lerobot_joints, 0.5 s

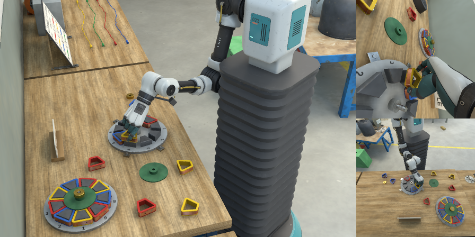R joints 7 2 105 4 -69 -39, 499 -259 60, 21 -35 -91, 86 52 0, 31, tips 15 14 124, 15 77 125, 6 45 63, -10 43 56, -22 42 51. Torso joints 444. Base. Camera 1367 843 1093, -59 -58 -57, -70 72 0
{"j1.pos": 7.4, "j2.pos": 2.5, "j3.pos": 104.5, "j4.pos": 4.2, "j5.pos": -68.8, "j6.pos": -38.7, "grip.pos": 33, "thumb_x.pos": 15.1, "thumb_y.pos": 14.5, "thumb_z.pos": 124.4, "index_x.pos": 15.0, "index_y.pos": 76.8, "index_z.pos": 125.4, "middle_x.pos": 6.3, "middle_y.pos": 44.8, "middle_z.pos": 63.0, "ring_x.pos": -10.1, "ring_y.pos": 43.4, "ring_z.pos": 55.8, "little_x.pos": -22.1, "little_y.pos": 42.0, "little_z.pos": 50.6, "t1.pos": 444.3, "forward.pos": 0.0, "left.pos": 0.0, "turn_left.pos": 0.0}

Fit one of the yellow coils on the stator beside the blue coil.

{"j1.pos": 6.9, "j2.pos": 2.2, "j3.pos": 102.7, "j4.pos": 4.1, "j5.pos": -66.5, "j6.pos": -38.9, "grip.pos": 16, "thumb_x.pos": 16.9, "thumb_y.pos": 42.3, "thumb_z.pos": 118.4, "index_x.pos": 17.7, "index_y.pos": 50.2, "index_z.pos": 118.6, "middle_x.pos": 6.3, "middle_y.pos": 44.3, "middle_z.pos": 63.6, "ring_x.pos": -10.4, "ring_y.pos": 42.8, "ring_z.pos": 56.0, "little_x.pos": -21.7, "little_y.pos": 42.1, "little_z.pos": 50.5, "t1.pos": 444.3, "forward.pos": 0.0, "left.pos": 0.0, "turn_left.pos": 0.0}
